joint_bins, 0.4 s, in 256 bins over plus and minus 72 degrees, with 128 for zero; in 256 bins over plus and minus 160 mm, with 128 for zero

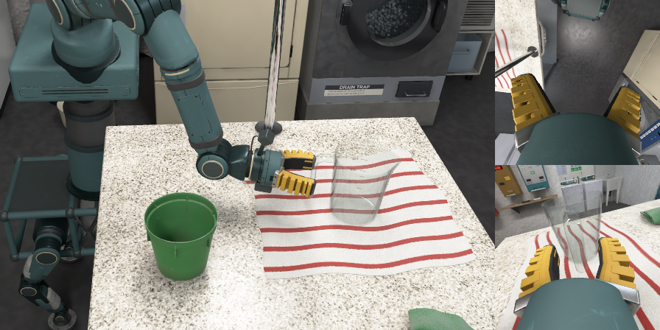R joints 57 47 3 104 134 67 0, 531 -578 90, 97 -21 -9, -21 -98 -1, 56. L joints -46 14 -4 95 -14 85 45, 393 -18 460, 0 0 -100, 0 100 0, 87. Torso joints 179. Camera 239 -1486 848, 14 77 -62, 99 -13 6

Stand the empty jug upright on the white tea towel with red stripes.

133 117 126 144 123 134 128 255 128 128 128 128 128 128 128 254 128
